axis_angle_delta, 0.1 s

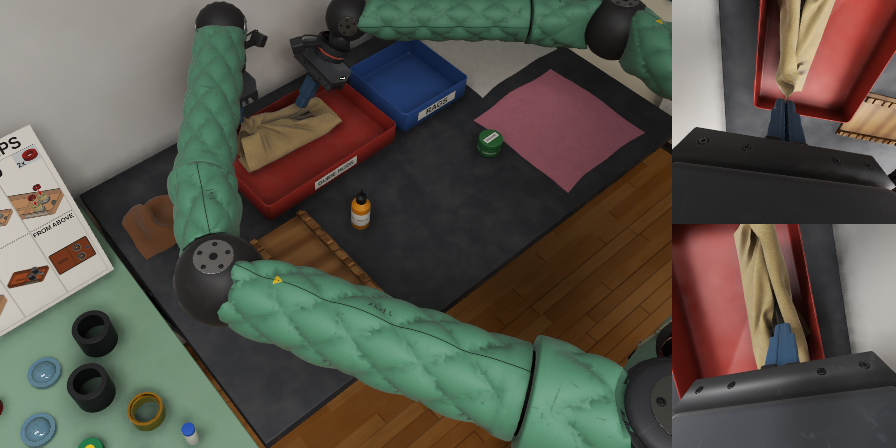R 982 77 71, 14 47 -87, 99 2 16, 0. L 976 239 132, 0 0 -100, -100 0 0, 2. Base. Camera 106 683 1091, 46 -37 -81, -62 -78 0

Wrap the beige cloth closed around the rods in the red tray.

right position: 0.0 0.0 0.0; rotation: 0.23 0.95 0.21 0.1
left position: 0.0 0.0 0.0; gripper: 0.3
